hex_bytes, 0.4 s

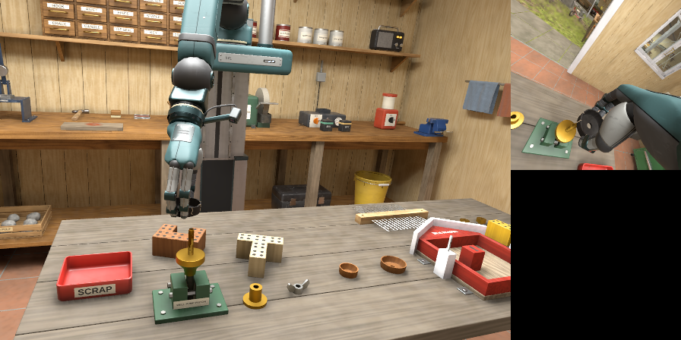R -104 243 603, 0 100 0, -5 0 -100, 48, tips 15 14 125, 21 77 126, 4 77 125. Base. Camera 445, 2 28 96, 100 -7 0

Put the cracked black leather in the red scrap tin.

43D7578C67E97FB98AA60800800800800800800800800800800800800
